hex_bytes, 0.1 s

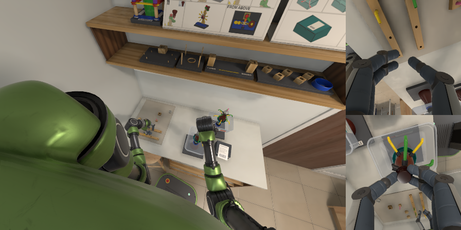R 192 725 339, 1 100 0, -45 0 -89, 14, tips 0 -17 144, 12 15 146, -12 15 146. L -184 897 431, 22 98 2, 66 -16 73, 16, tips 0 17 145, 12 -16 146, -12 -16 146. Base. Camera 1019, 0 83 55, 100 0 0

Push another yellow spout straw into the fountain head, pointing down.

7FB801800800800800FFF8008008008008008008008008008B77988307F17AB6D4DF4800800800800800800800800800800800800
